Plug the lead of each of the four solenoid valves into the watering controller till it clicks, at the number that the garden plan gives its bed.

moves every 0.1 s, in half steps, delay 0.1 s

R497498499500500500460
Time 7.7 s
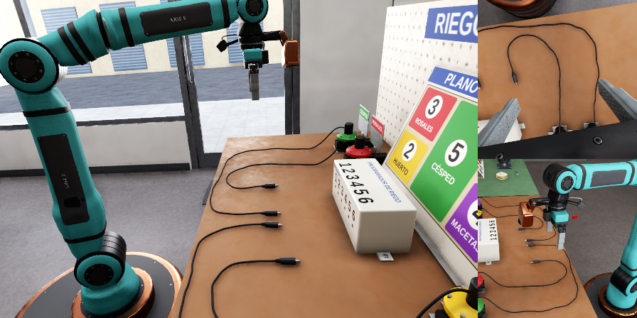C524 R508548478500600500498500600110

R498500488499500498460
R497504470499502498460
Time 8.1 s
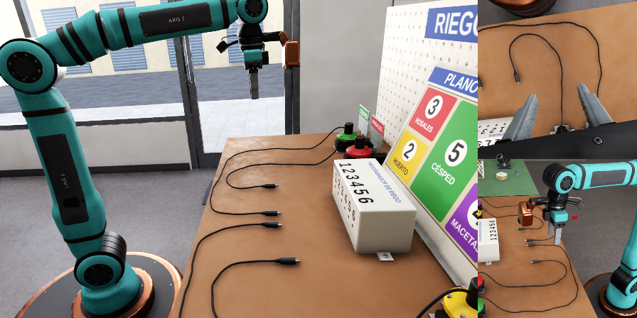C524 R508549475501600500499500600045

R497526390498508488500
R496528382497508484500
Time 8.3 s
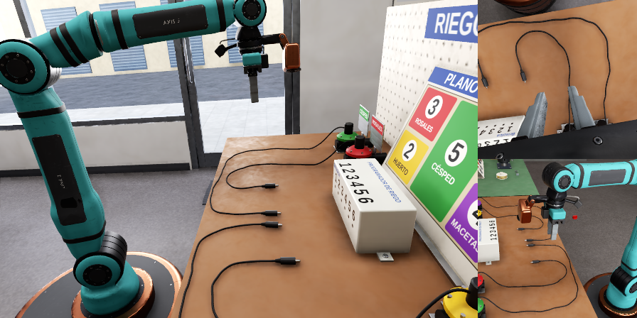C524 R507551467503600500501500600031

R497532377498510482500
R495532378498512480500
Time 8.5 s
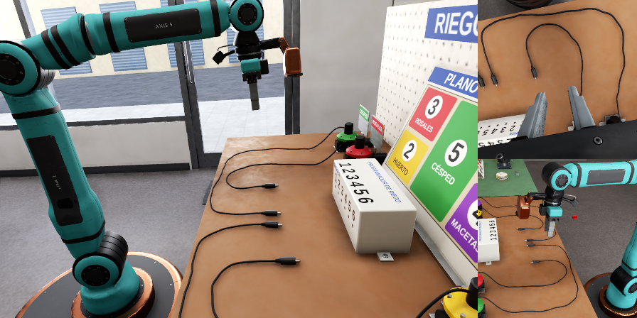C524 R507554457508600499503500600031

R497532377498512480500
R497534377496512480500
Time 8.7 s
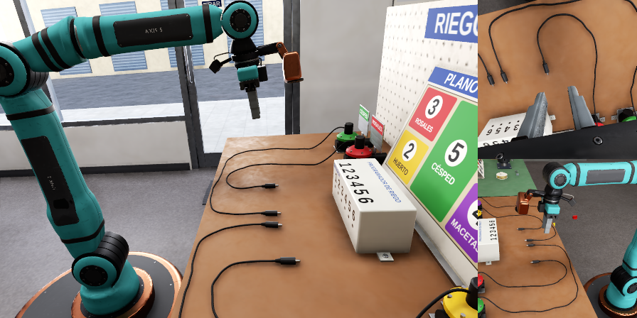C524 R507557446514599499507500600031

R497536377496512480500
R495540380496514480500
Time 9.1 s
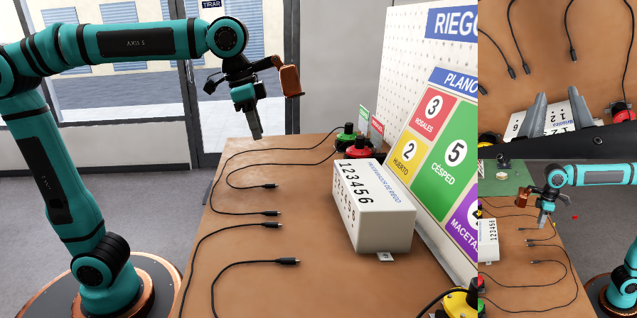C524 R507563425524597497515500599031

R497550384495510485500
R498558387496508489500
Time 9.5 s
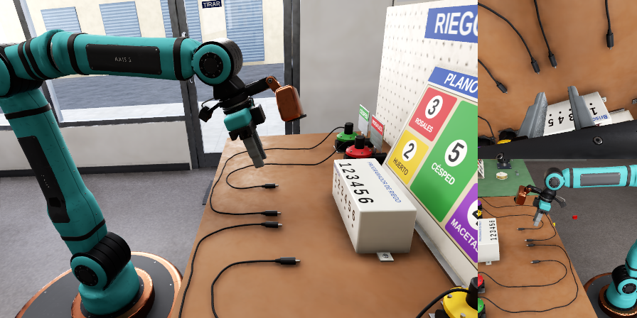C524 R507573405532594494520500598031

R498562440
R499550465
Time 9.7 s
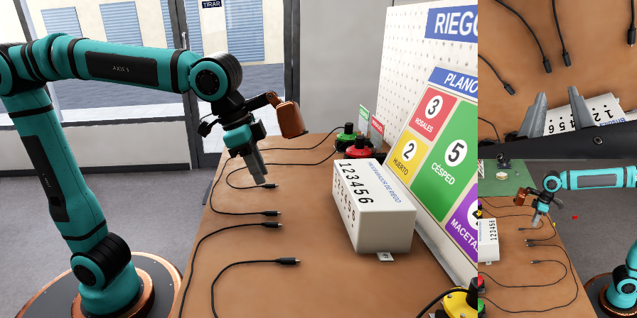C524 R507578398533594494520499598031

R497532484
hold
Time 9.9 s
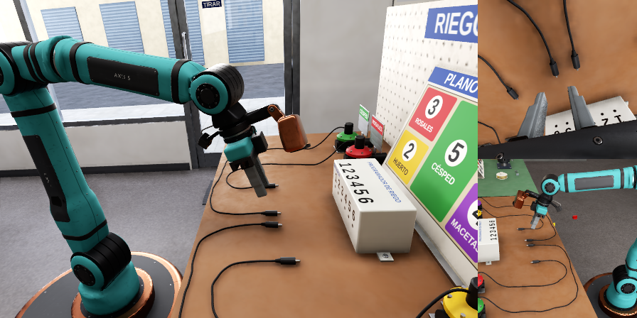C524 R507583395533594494520499598031

hold
hold
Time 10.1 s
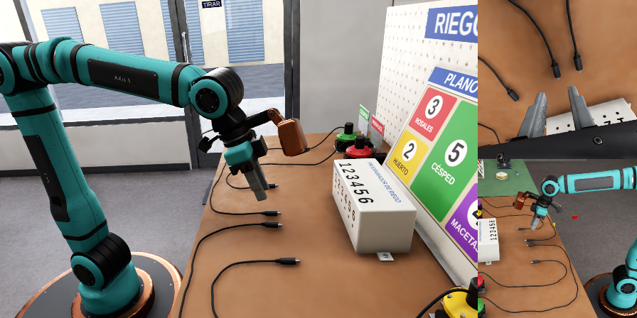C524 R507584395533594494520500598031

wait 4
R496496501
hold
hold
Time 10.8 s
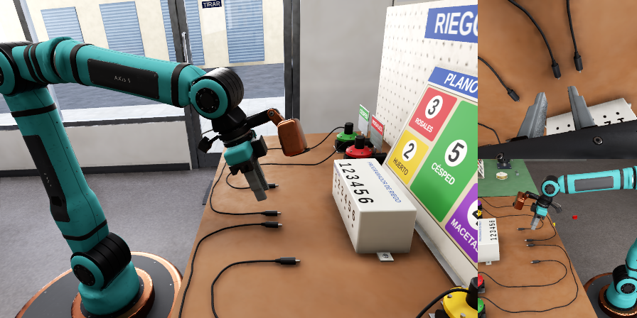C524 R507584395533594493520500598031

hold
R500502500
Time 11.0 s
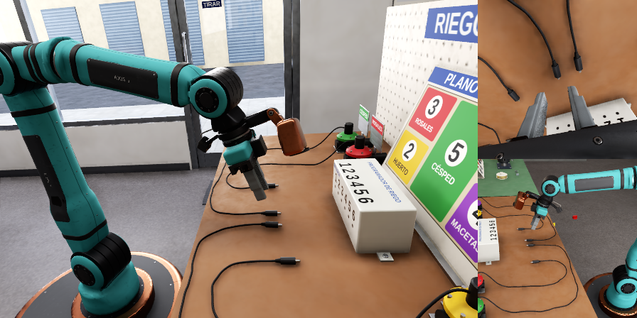C524 R507584395533594493520500598031

R508518499
R516540499
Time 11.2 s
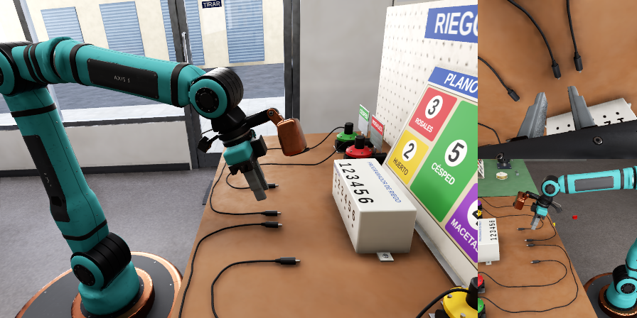C524 R507584395533594493520500598031

R520564498
R518576496
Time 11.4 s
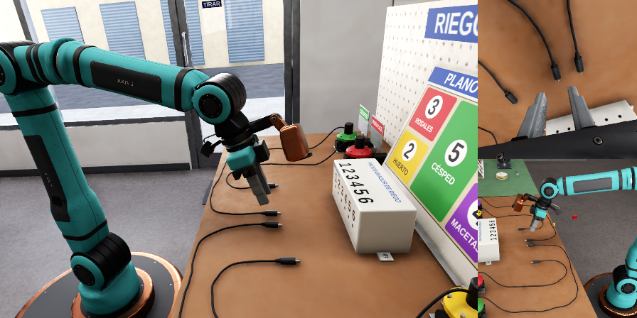C524 R509588395533594493520500598031

R510574499499500498500
R503562501
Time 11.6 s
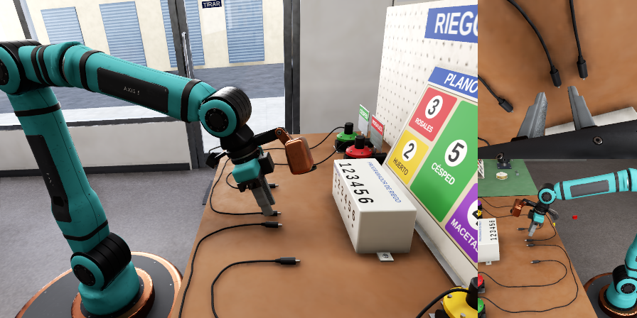C524 R510595394533594493520500598031

R499544503
R498530501
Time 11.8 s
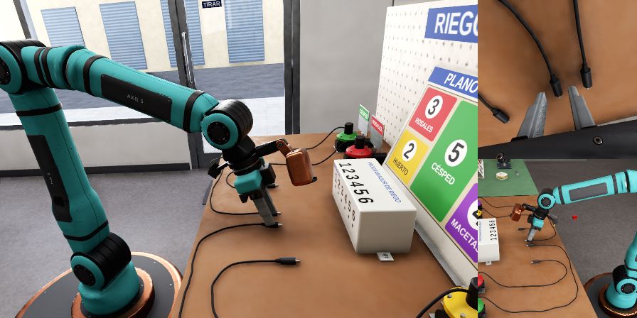C524 R511601394534594493520500598031

hold
R498506501
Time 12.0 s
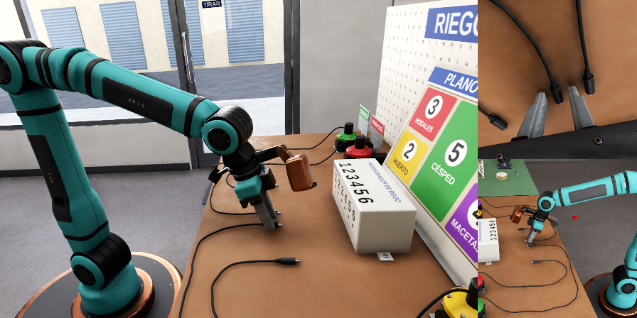C524 R511603394534594493520500598031

hold
hold
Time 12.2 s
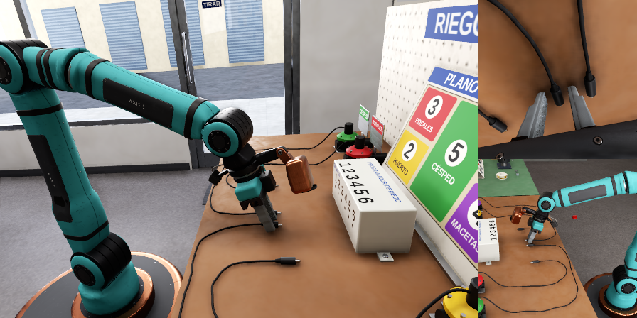C524 R511604394534594493520500598031

hold
R498498501500500500470
hold
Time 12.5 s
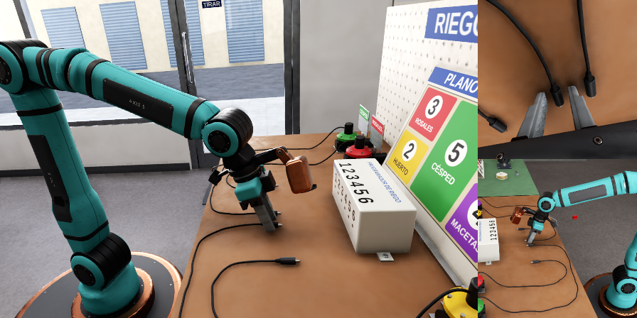C524 R511604394534594493520500598030

hold
hold
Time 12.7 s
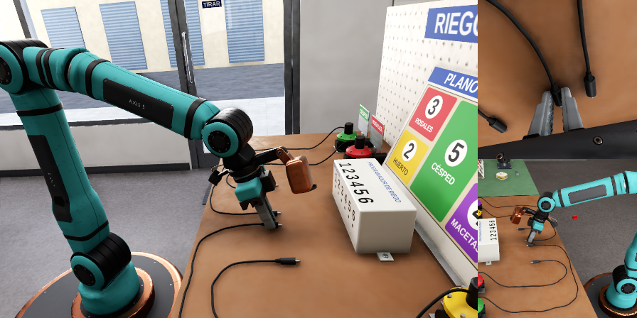C524 R511604394534594493520500598013

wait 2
R508478499500498500500
R523462501
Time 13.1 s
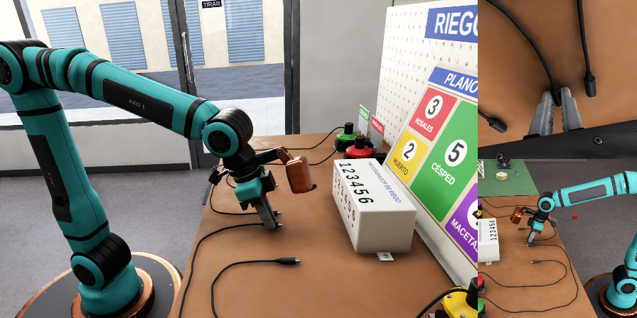C524 R511604394534594493520500598012

R556450499500492500500
R586456500500486500500
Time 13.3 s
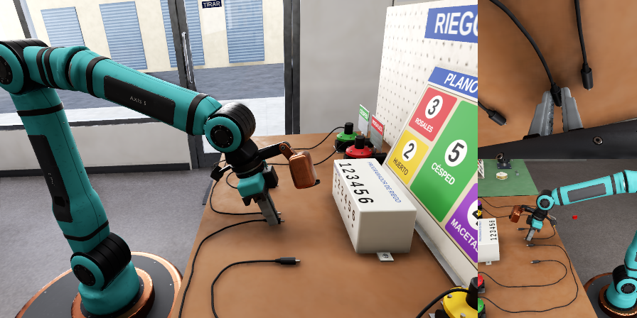C524 R513600394534594494519500598012

R606468498500482500500
R613480498500482500500
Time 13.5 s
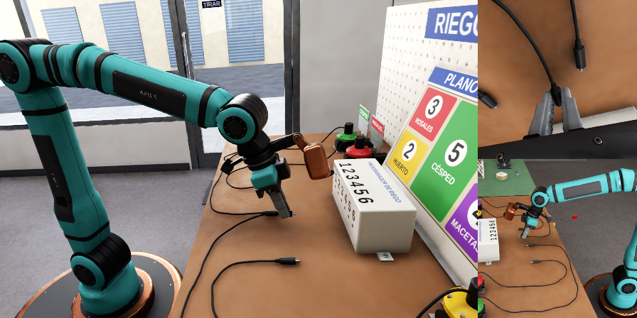C524 R521597394534594495515500599012

R600488498
R585494498499494498500
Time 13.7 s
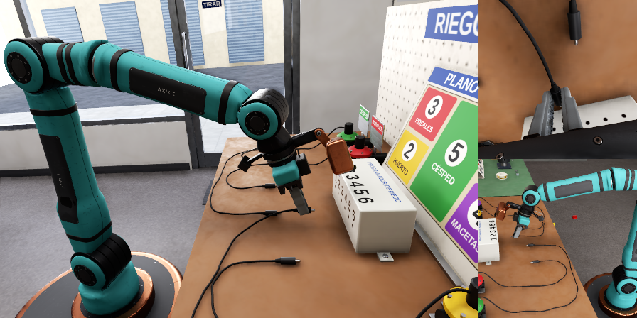C524 R531595394533594497509500600012

R560496498
R542498499499498498500
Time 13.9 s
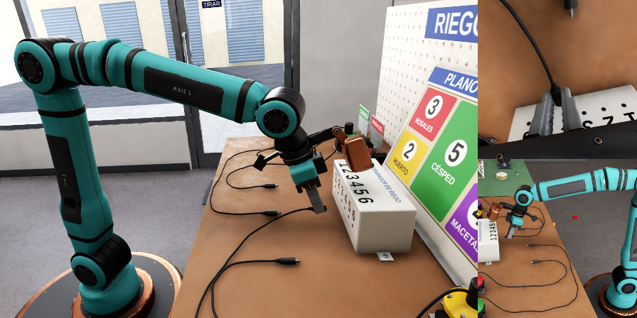C524 R538595394534594497508500600012

R521498500
hold
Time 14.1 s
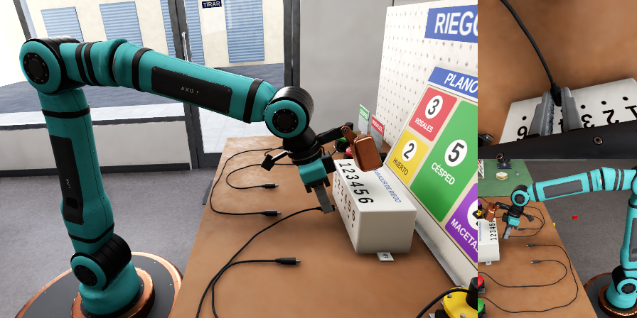C524 R542595394534594497508500600012

hold
hold
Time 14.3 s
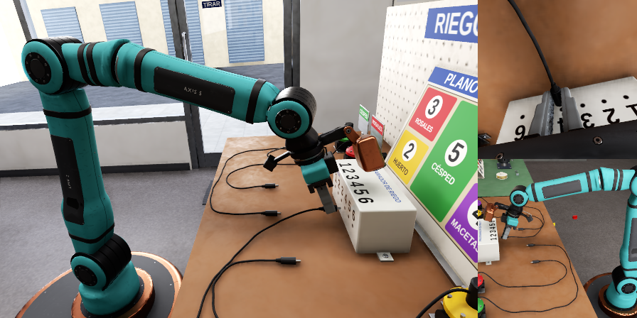C524 R542595394534594497507500600012

hold
R504498501
R508498499
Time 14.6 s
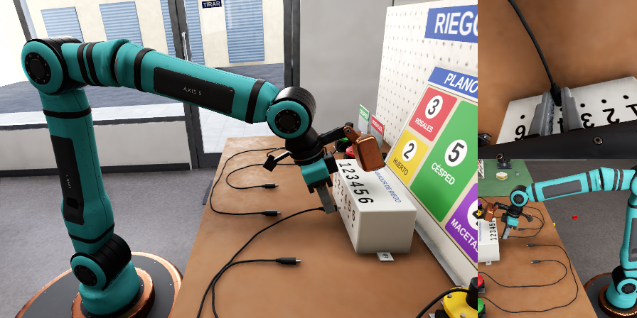C524 R542595394534594497507500600012

R513498500
R513496500499500498500
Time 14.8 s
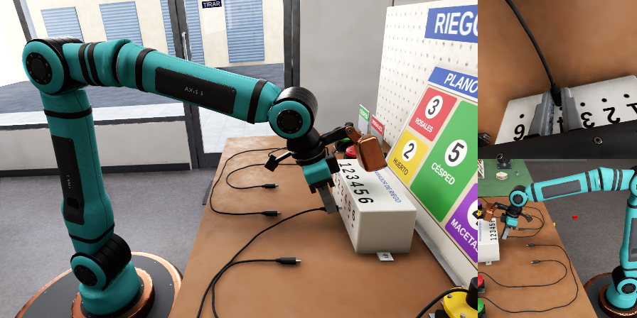C524 R543595393534594497507500600012

R511496501
R511496501
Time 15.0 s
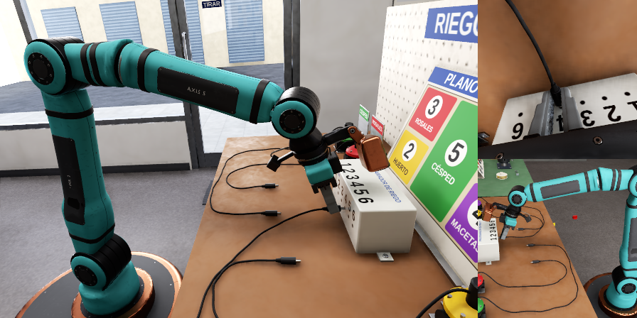C524 R545595393534594497507500600012

R515498500
R516498499
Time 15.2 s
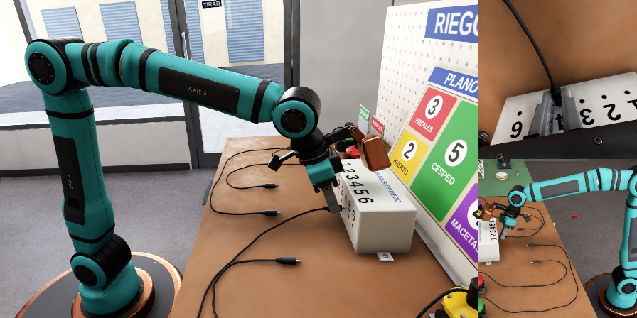C524 R545595393534594497507500600012

R516498499
R516498499
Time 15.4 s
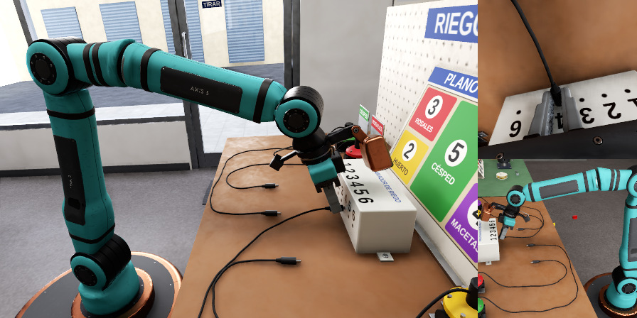C524 R546595393533594497507500600012

R515498500
hold
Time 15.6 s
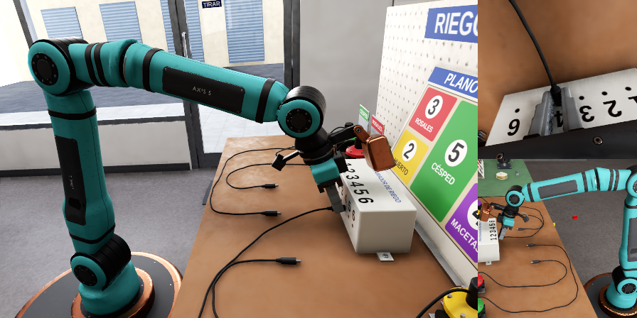C524 R547595393533594497507500600012

hold
R502498499
R496498501
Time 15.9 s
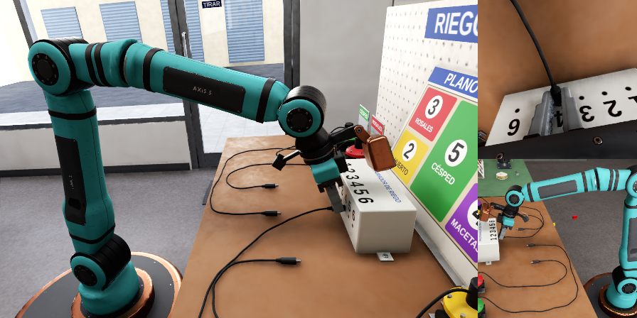C524 R547595393533594497507500600012

R494498500
hold
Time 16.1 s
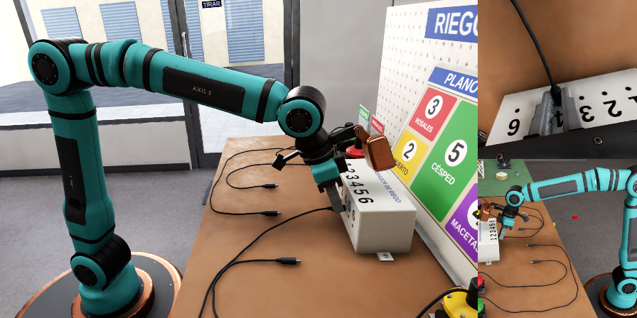C524 R547595393534594497507500600012

hold
R496496501500500500510
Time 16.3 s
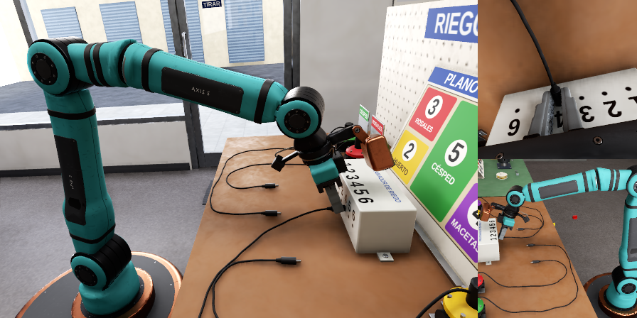C524 R547595393535594497507500600012

R498496501
hold
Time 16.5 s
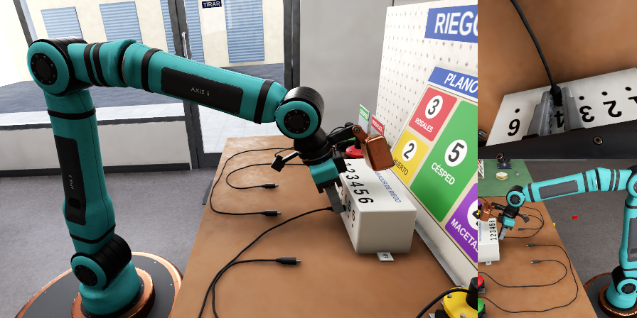C524 R547595393535594497507500600022

hold
hold
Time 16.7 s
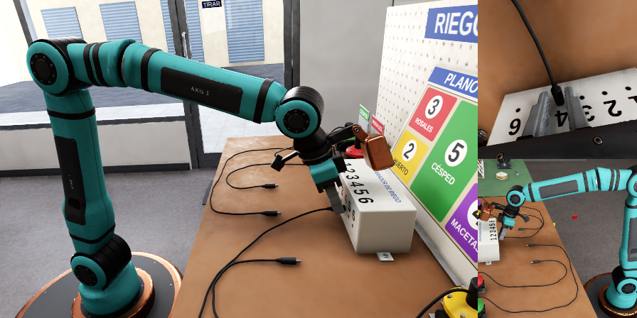C524 R547595393535594497507500600022

hold
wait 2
R490482503
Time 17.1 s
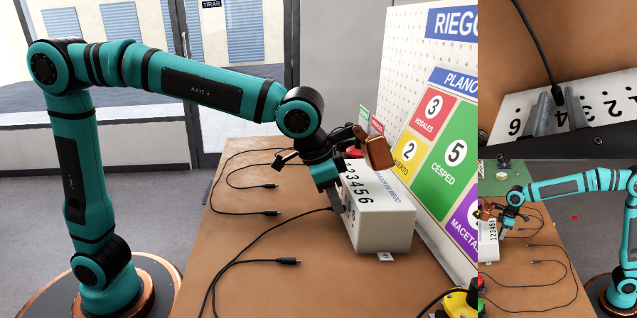C524 R547595393535594497507500600022

R477466507
R450454516500502500500
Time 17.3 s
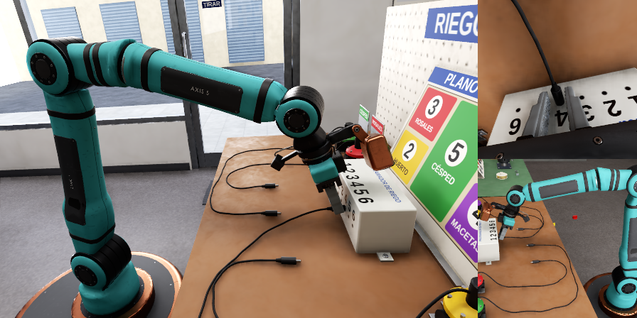C524 R546594393535594497507500600022

R424458524
R403470533500504500500
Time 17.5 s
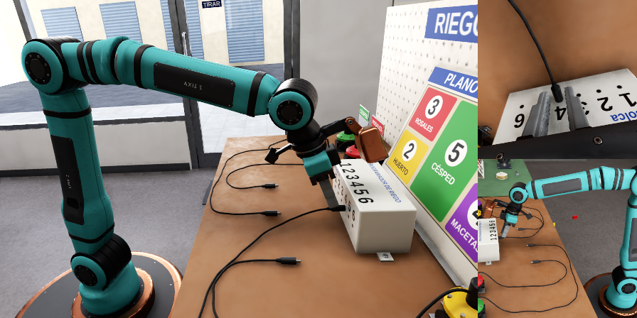C524 R542590394535594497508500600022

R394482538500504500508
R393494540501506502500
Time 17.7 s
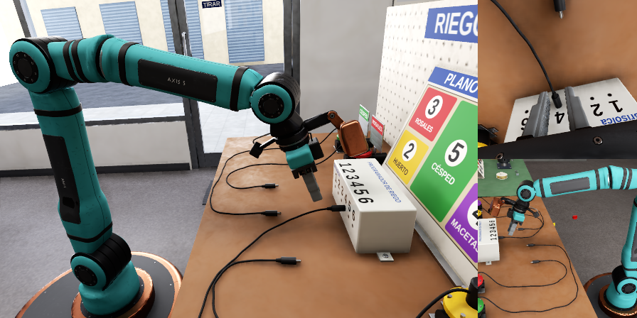C524 R533588397535594497509500600024

R395502540501506502500
R405512537501506502500
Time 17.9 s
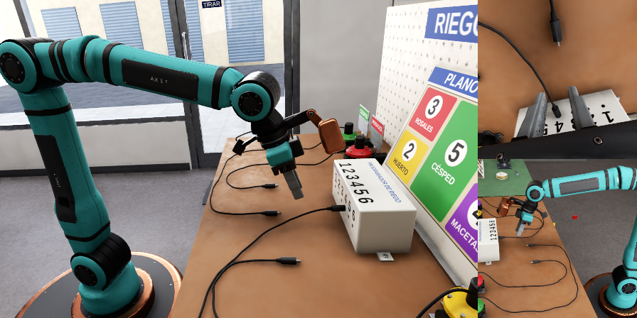C524 R524588401535594496511500599030

R420518532
R444522522
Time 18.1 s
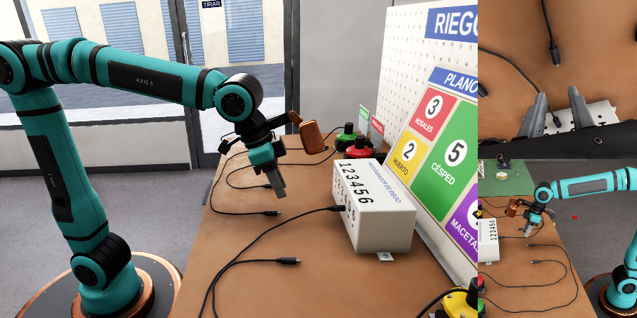C524 R516589404534594496512500599030

R466522513
R485516505
